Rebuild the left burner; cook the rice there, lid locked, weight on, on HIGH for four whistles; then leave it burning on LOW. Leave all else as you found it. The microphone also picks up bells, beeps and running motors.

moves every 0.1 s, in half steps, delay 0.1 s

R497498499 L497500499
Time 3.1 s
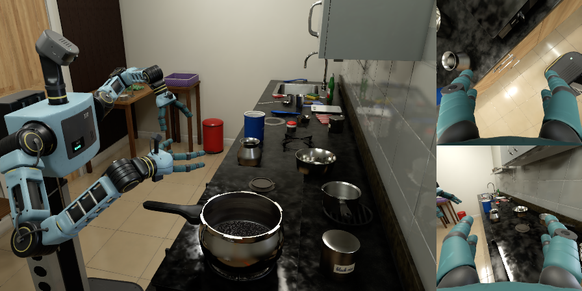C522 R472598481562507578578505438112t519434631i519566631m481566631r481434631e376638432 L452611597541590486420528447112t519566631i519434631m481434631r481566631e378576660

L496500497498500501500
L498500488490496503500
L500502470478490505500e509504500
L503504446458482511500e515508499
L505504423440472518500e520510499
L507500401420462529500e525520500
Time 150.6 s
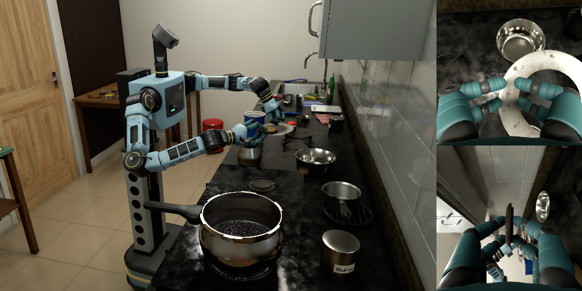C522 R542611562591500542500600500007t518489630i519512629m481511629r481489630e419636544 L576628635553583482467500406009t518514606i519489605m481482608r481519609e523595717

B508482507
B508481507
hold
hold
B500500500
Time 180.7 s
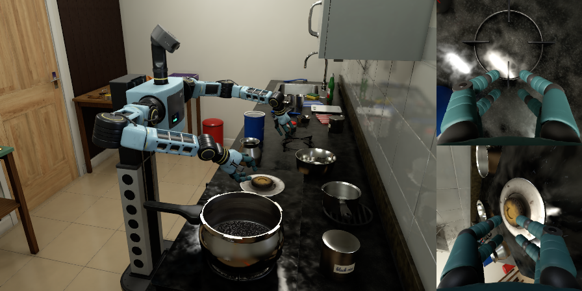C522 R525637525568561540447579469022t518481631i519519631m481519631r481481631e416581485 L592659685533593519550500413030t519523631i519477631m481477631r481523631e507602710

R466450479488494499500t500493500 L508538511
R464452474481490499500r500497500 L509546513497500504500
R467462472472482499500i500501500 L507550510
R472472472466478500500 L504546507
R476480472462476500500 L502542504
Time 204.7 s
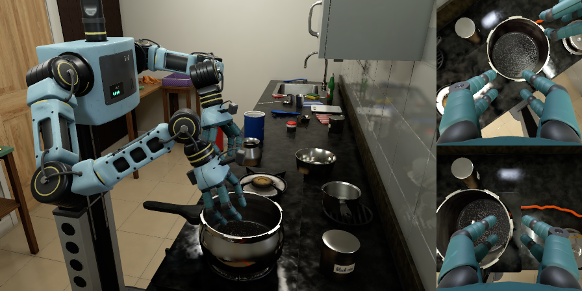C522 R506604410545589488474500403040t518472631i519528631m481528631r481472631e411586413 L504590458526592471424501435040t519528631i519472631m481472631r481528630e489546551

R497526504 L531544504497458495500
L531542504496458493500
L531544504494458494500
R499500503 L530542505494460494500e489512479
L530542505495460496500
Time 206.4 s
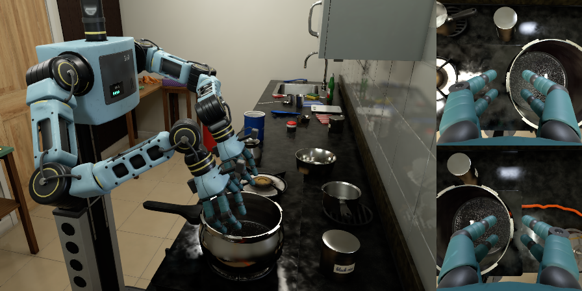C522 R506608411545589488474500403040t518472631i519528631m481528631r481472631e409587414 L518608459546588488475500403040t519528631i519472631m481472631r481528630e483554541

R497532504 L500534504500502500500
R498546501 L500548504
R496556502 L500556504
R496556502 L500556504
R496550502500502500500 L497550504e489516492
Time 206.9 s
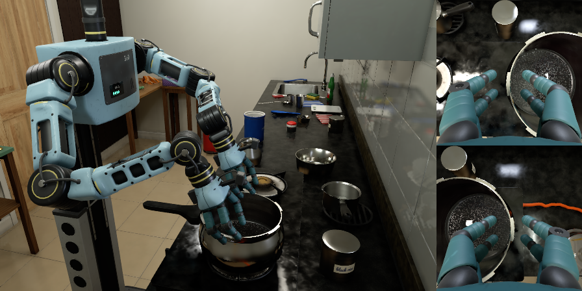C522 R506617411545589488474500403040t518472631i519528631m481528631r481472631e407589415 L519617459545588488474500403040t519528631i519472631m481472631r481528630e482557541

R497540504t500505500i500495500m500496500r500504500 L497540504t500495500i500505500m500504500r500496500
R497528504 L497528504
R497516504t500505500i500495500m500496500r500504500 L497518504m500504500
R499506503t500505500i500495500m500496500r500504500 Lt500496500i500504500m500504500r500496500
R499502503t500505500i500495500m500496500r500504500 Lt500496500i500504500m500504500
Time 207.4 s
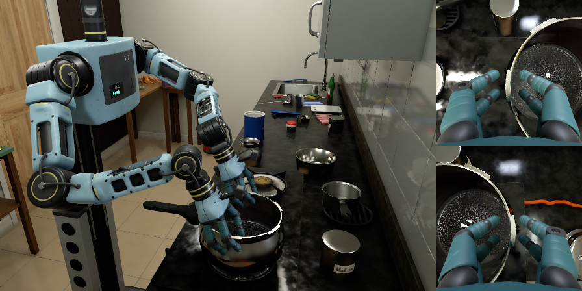C522 R506624411545589488474500404030t518477631i519523631m481524631r481476631e406591417 L519624459545588488474500403031t519523631i519476631m481476631r481524630e480560540

Rt500505500i500495500m500496500r500504500 Lt500496500i500504500m500504500r500497500
Rt500505500i500495500m500496500r500504500 Lt500496500i500504500m500504500r500496500
Rt500505500i500495500m500496500r500504500 Lt500496500i500504500m500504500
Rt500505500i500495500m500496500r500504500 Lt500496500i500504500r500497500
Rt500505500i500495500m500496500r500504500 Lt500496500i500504500m500504500r500497500
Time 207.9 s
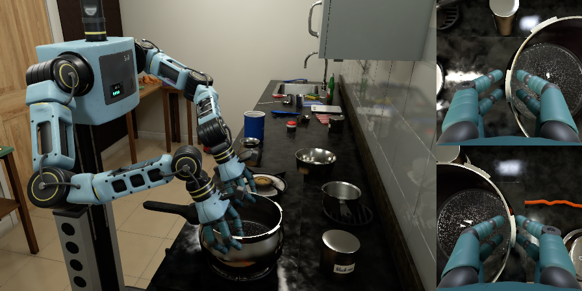C522 R506624411545589488474500404014t518485631i519516631m481518631r481482631e406591417 L519624459545588488474500403018t519517631i519482631m481482630r481519630e480560540

Rt500505500i500495500m500496500r500504500 Lt500496500i500504500r500497500
Rt500505500i500495500m500496500r500504500 Lt500496500i500504500m500504500r500497500
Rt500505500i500495500m500496500r500504500 Lt500496500i500504500r500497500
Rt500500499i500495500m500496500r500504500 Lt500501500i500504500m500504501r500497501
Rt500500499i500495500m500496500r500504500 Li500504501r500497501
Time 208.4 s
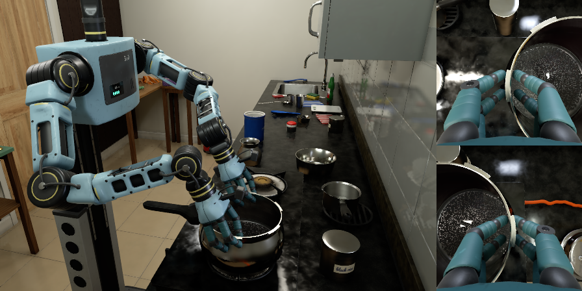C522 R506624411545589488474500404002t518491632i519509631m481513631r481487631e406591417 L519624459545588488474500403008t519512631i519488631m481486630r481515630e480560540

Ri500501500m500501500r500504500 Li500504501m500504501r500502501
Ri500501500r500504501 Li500505500m500505500r500503500
R497494504r500504501 L497496504i500505500m500506500
R497492504r500505500 L497492504i500502500r500499500
R496486502t500511495i500481491m500482492r500516491 L497486504t500488495i500517490m500518490r500480492
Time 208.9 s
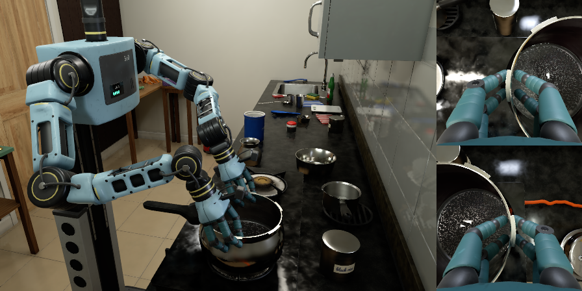C522 R506624411545589488474500404003t518490631i519509632m481514631r481493631e406591417 L519624459545588488474500403004t519514631i519494631m481491632r481517631e480560540

R498480501t500520489i500468480m500469482r500527481 L499480503t500476487i500532476m500533476r500464479
R499472503t500522486i500464474m500466478r500531475 L499474503t500469480i500539464m500539464r500459468
R497464504t500524485i500463471m500465475r500534472 L497464504t500471481i500537466m500538466r500463470
R494458506t500526483i500461467m500463471r500537467 L494460506t500472483i500536468
R492450506t500527482i500460465m500462469r500538464 L494456506t500473483i500536467
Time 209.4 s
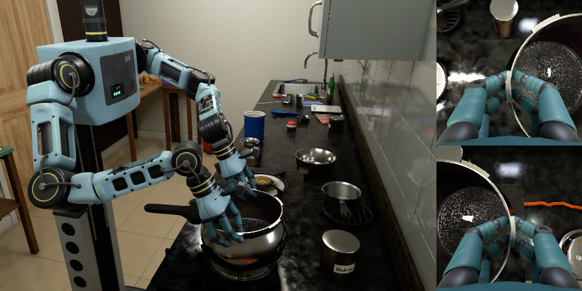C522 R506621410545588488474500403000t518493629i519506630m481509630r481496630e406590416 L520621459545588488473500404000t518511629i519498629m481495630r481509629e481559541

R494456506 L494456506
R496466505 L496464505
R497480504 L496478505
hold
hold
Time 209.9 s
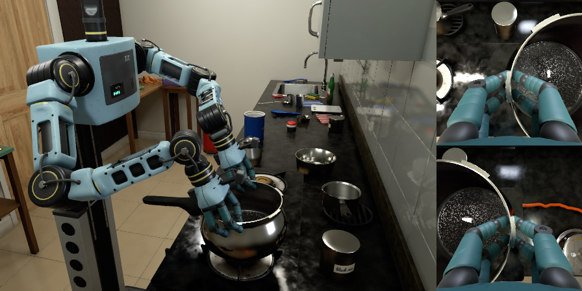C522 R506614410545588488474500403000t518493629i519506630m481509629r481496630e407589415 L519615459546588488473500404000t518511629i519498629m481495630r481509629e482557542

hold
hold
hold
hold
R494492506 L494492506
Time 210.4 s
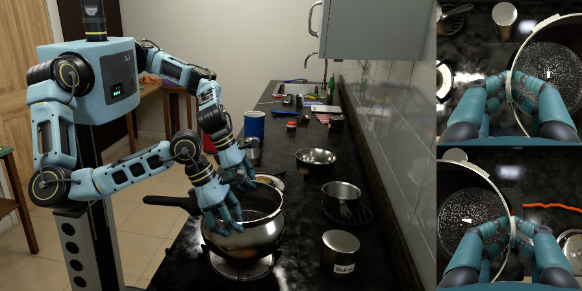C522 R506614410545588488474500403000t518493629i519506630m481509629r481496630e407589415 L519615459546588488473500404000t518511629i519498629m481495630r481509629e482557542

hold
hold
L494492506
hold
Li500536468r500463469
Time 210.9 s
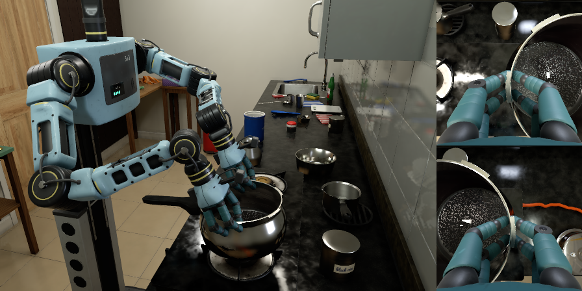C522 R506614411545588488474500403000t518493629i519506630m481509629r481496630e407589415 L519614459546588488473500404000t518511629i519498629m481495630r481509629e483557542

R496494505499502503500
Re503490489
Re500478475
Re497468465
R495492507e496466463 L496494509
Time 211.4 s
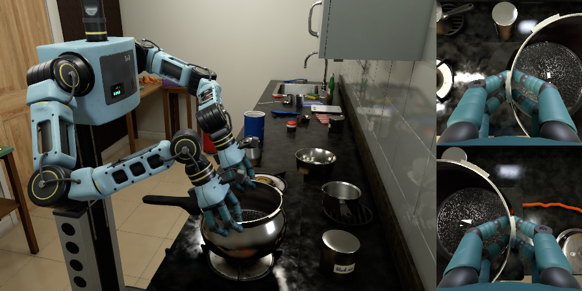C522 R506614411545589488474500403000t518493629i519506630m481509629r481496630e407588415 L519614459546588488473501404000t518511629i519498629m481495630r481509629e483557542

R498492513e500468466 L498494513
R500492521e507478478 L501494522499498503500
R503494532e517498502 L504494534
R508494550 L509492552
R515492567499502503500 L516492569e525496557
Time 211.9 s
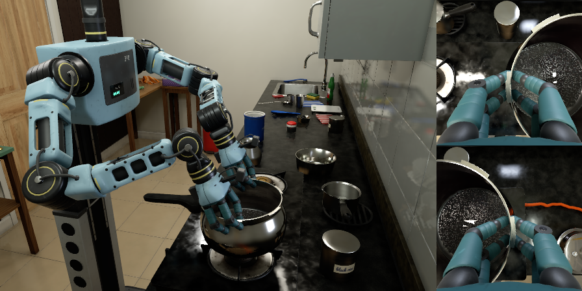C522 R506614414545589488474500403000t518493629i519506630m481509629r481496630e407585411 L520614462545588488473500404000t518511629i519498629m481495630r481509629e484557545

R518492585502502504500 L520494585501498502500e527496572
R522494597 L523494599e526496584
R525494607 L525496607500498504500e523496594
R526494613500502504500 L526496613500498504500e518496599
R528494617 L528496617e512496600
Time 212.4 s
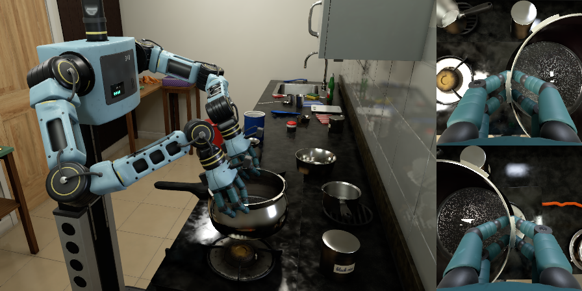C522 R511615432544589488474500404000t518493629i519506630m481509629r481496630e415588417 L525614480544589488473500404000t518511629i519498629m481495630r481509629e489557561

R528494617 L529494618502498504500e505496599
R528494617502500504500 L529494618e499490600
R526494618 L529494618502498504500t500473484i500535469r500462468e493488599
R526494618t501526483 L529494618e488486597
R526494618502502504500 L529494618502498504500e482488593
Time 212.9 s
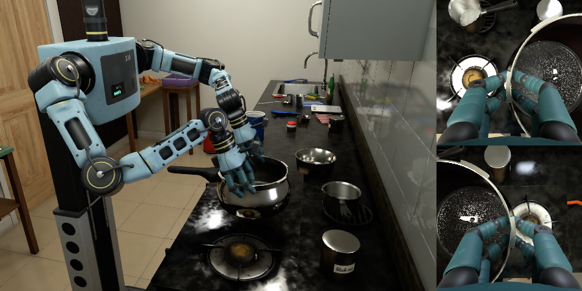C522 R518615456542590489474500404000t518493629i519506630m481509629r481496630e428590429 L531615504542590488473500404000t518511629i519498629m481495630r481509629e490555583

R527494615 L528494617e477486589
R527494615 L528496617502498504500e472486585
R527494615 L527496615e470484579
R524494614502500504500 L527496615502498504500e467484574
R525494611 L526494613e466484568
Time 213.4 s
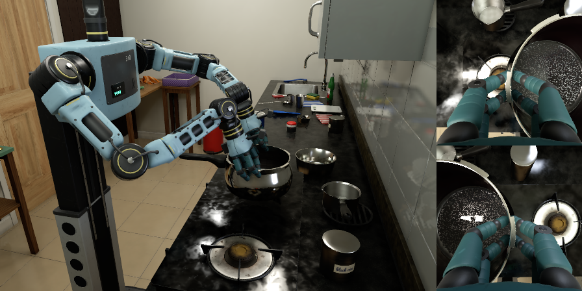C522 R525615480540591489473500404000t518493629i519505630m481509629r481496630e439588445 L538615529541591489473500404000t518511629i519498629m481495630r481509629e485553603

R524496610 L526496609e465484562
R522498601501502502500 L525498602501498502500e468486551
R518500590 L521502591e471488543
R515504576 L515504576
R510510558 L511508560501498502500r500462467
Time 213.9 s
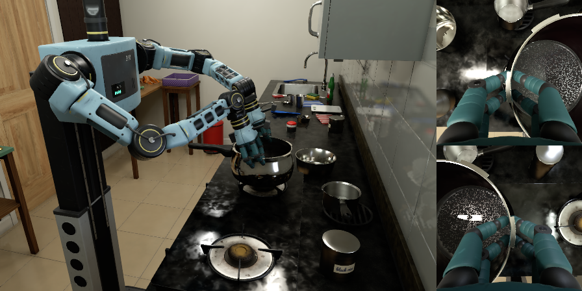C522 R531616502539591489473499404000t519493629i519505630m481509629r481496630e448582462 L544616551540591489473500404000t518511629i519498629m481495630r481508629e477550616

R506512542 L507510544
R502514529 L502512530
R499514516 L499512516
R497514506e506488508 L497512508
R494514501e507490501 L495514503
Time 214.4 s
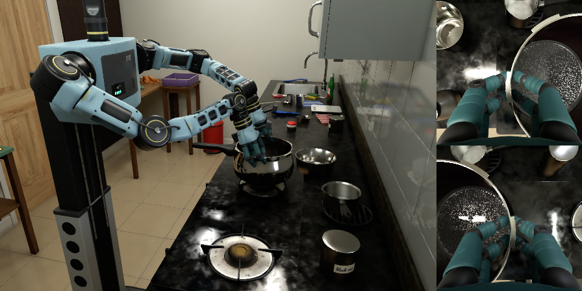C522 R533619510539591489474500404000t519493629i519505630m481509629r481496630e450578470 L546620559539591489473500404000t518511629i519498629m481495630r481508629e474550620

R494514497i500460464m500462470r500538463e507492496 L493514499
R494514497e506492499 L495512498
R494510497 L495510498
R494506497501502502500 L495506498
R492504497 L493504499t501473484i499535470m499537467r499462466
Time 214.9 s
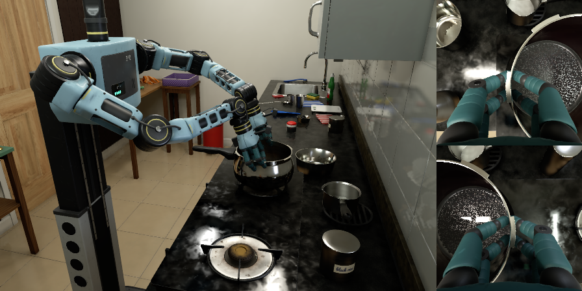C522 R533624510539591489474500404000t519493629i519506630m481509629r481496630e450578469 L546624559539591489473500404000t518511629i519498629m481495630r481508629e474551619

hold
L496500500
hold
hold
R497494499 L497494499
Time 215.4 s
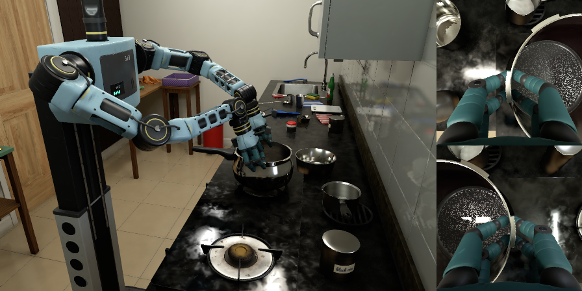C522 R533624510539592489474500404000t519493629i519505630m481509629r481496630e450577470 L546624559539591489473500404000t519511629i519498629m481495630r481508629e474551619

hold
R497494499
hold
hold
hold
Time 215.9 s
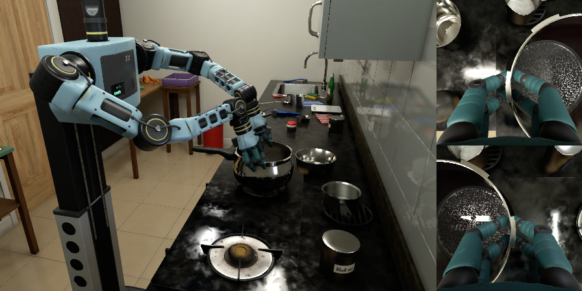C522 R533624511538592489474500404000t519493629i519505630m481509629r481496630e450577470 L546624559539591489473500404000t519511629i519498629m481495630r481508629e474551619

L495492498
hold
hold
hold
R495498498500500500500t500519488i500468475m500470479r500531474 L495498498500500500500t500480489i500528479m500530478r500468476
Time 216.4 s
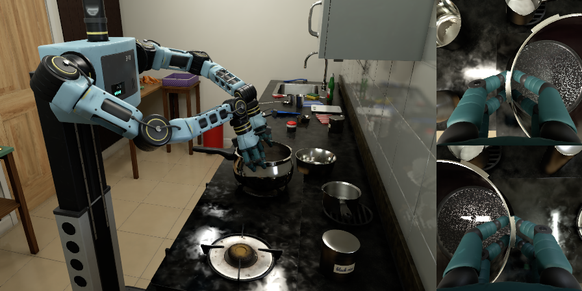C522 R533624511539592489474500404000t519493629i519505630m481509629r481496630e450578470 L546624559539591489473500404000t519511629i519498629m481495630r481508629e474551619

Rt500506497i500488494m500489495r500512493 Lt500493497i500510494m500512494r500488494
Rt500498500i500502500m500502500r500498500 Lt500502500i500498500m500499500r500501500
Rt500496500i500504500m500504500r500497500 Lt500504500i500497500m500497500r500503500
Rt500495500i500505500m500505500r500495500 L496498497t500505500i500496500m500496500r500505500
R496498497t500482501i500520500m500519501r500478500 Lt500518501i500477500m500478500r500518500
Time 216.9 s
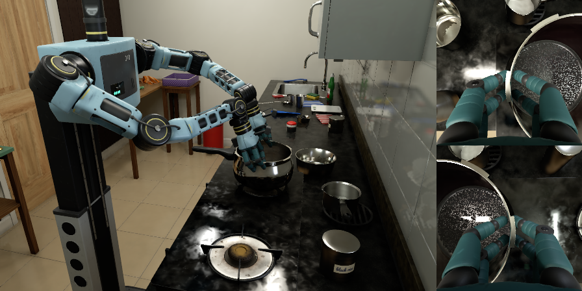C522 R533624511539592489474500404004t518490629i519509631m481512630r481493631e450577470 L546624559539591489473500404003t519514629i519494630m481492630r481511630e474551619

Rt500484502i500520500 Lt500514502i500475501m500477500r500516501
Ri500515500m500511501r500485500 Lt500508501i500482500m500484500
Ri500506500 Li500493500m500494500r500505501
Rt500498500r500498500
hold
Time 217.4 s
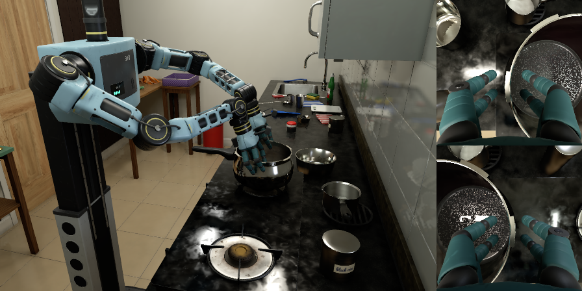C522 R533624511538592489474500404039t518473631i519528631m481528631r481473631e450577470 L546624559539592489473500404039t519528631i519472631m481472631r481527631e474551619

hold
Lt500501500
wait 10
R496496497
R496490497 L497498499
R496474497 L497486499
R496456497 L497470499
R497440495 L497450499
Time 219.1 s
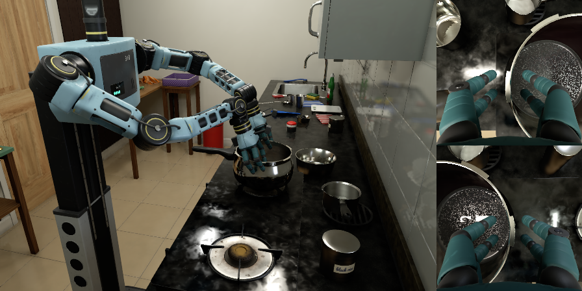C522 R533623510538592489473500404040t518472631i519528631m481528631r481472631e450577470 L546624559539592489473500404040t519528631i519472631m481471631r481528631e474551619

R493436488 L497438499
R488436468 L499430498
R483442446t500499500i500501500m500501500r500498500 L497428499
R474454421498496501500 L498426496
R465466403497492504500r500499500e485522420 L496426497
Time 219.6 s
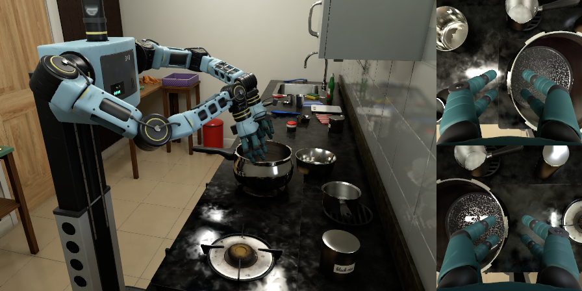C522 R532610507539592490474500404040t518472631i519528631m481528631r481472631e451577465 L546612560539591489473500404040t519528631i519472631m481471631r481528631e473548621

R454486391495482507500m500501500e476526408 L496438497
R446502384493474513500e468524401 L496454497
R439516381491466516500 L497474499
R435522381490460519500 L497488499
R432526380488458520500
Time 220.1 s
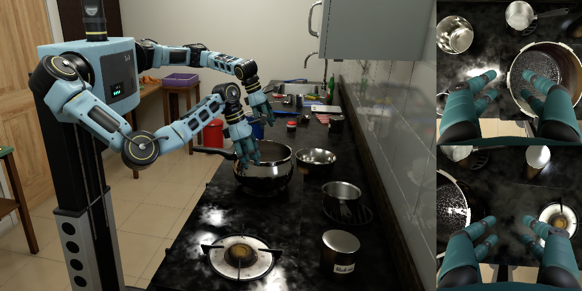C522 R523607485535593491487496401042t518471631i519529631m481529631r481471631e446582446 L546600559539591489473500404040t519528631i519472631m481471631r481528631e473545622

R432528380489458522500
R431530378489458522500
R432530380489458522500e441492409
R433528377488458520500
R434528379488458520500
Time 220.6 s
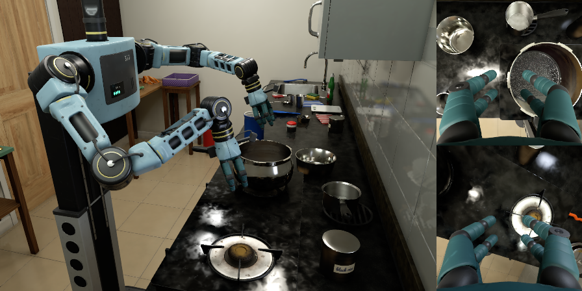C522 R509613460525597493518488402042t518471631i519529631m481529631r481471631e433585427 L546600559539592489473500404040t519528631i519472631m481471631r481528631e473545622

R434528379488458520500
R432528380489458522500
R432528380489458522500
R433526382488458520500
R433526382490458519500
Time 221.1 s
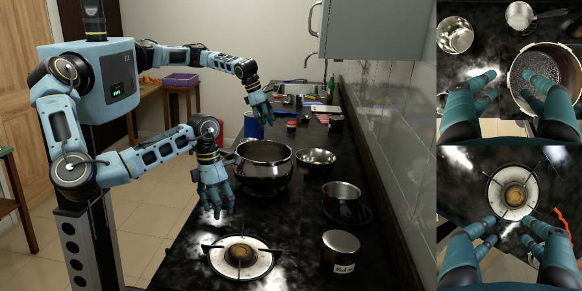C522 R497619437514599491546485412042t518471631i519529631m481529631r481471631e419580411 L546600559539592489473500404040t519528631i519472631m481471631r481528631e473545622

R433526382490460519500
R433526382488460520500
R434528383488460520500
R434526383488458520500
R434526383488458520500
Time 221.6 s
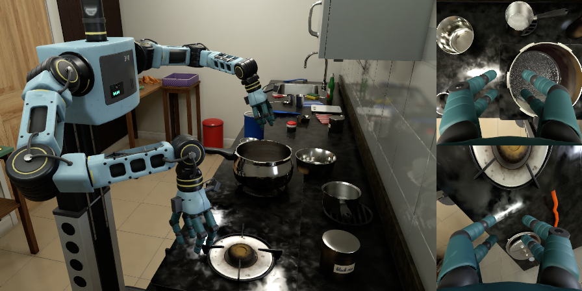C522 R482625410503599485574487434042t518471631i519529631m481529631r481471631e406571400 L546600559539592489473500404040t519528631i519472631m481471631r481528631e473545622

R432526384488458520500
R432526384490458519500
R434526388490460519500
R438524395489462517500
R451518415491470514500
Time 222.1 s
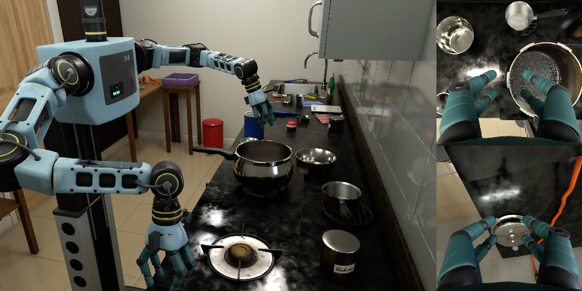C522 R469631385495597477591495460042t518471631i519529631m481529631r481471631e396562395 L546600559539592489473500404040t519528631i519472631m481471631r481528631e473545622

R464512440494478510500
R480506466
hold
R495500498498498501500
hold
